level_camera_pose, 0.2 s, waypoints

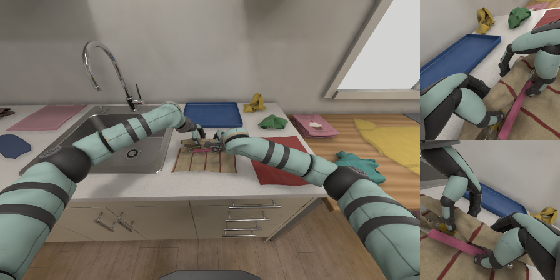R 21 433 426, -33 93 17, 9 -15 98, 37, tips 13 15 105, 18 65 105, 3 65 105. L -39 431 439, 27 93 -26, -39 -15 -91, 23, tips 13 -21 104, 18 -58 105, 4 -57 105. Base. Head 0 35. Camera 1361, 0 68 73, 100 0 0
R505608356467593517509485598037t500500500i500500500m500500500 L490608360527593474461485409023t500500500i500500500m500500500 B500500500 E500500

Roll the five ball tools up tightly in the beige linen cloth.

R505608357467593517509485598037t500500499m501500500 Lt500499500i500501500
